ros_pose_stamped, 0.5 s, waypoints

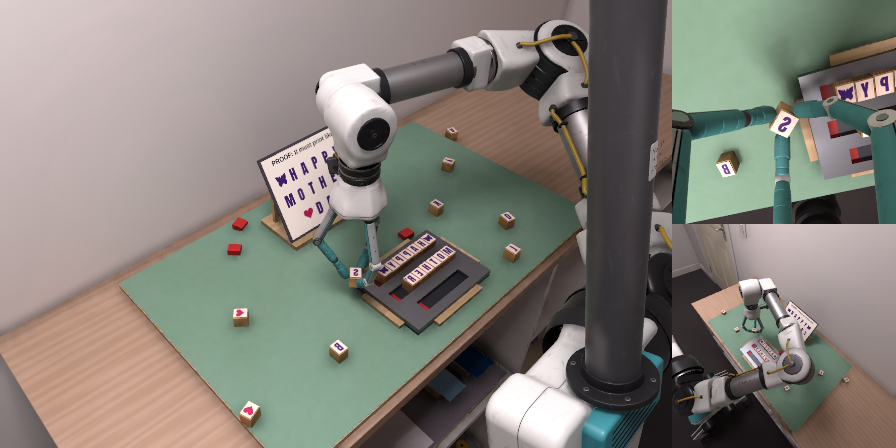R 480 -35 80, 0 1 -100, -72 -69 -1, 20, tips 0 -15 197, 16 7 198, -16 7 198. Base. Camera 17 447 780, 54 -52 -66, -69 -72 0
pose: {position: {x: 0.4798, y: -0.0353, z: 0.0802}, orientation: {x: -0.919, y: 0.394, z: 0.002, w: 0.005}}
gripper: {position: 0.0203}
thumb: {thumb_x: 0.0000, thumb_y: -0.0146, thumb_z: 0.1970}
index: {index_x: 0.0163, index_y: 0.0067, index_z: 0.1982}
middle: {middle_x: -0.0159, middle_y: 0.0073, middle_z: 0.1982}
base: {forward: 0.0000, left: 0.0000, turn_left: 0.000}

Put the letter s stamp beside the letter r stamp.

pose: {position: {x: 0.4320, y: -0.0981, z: 0.0679}, orientation: {x: -1.000, y: 0.012, z: 0.002, w: 0.002}}
gripper: {position: 0.0052}
thumb: {thumb_x: 0.0000, thumb_y: -0.0115, thumb_z: 0.1960}
index: {index_x: 0.0051, index_y: 0.0030, index_z: 0.1941}
middle: {middle_x: -0.0029, middle_y: 0.0040, middle_z: 0.1942}
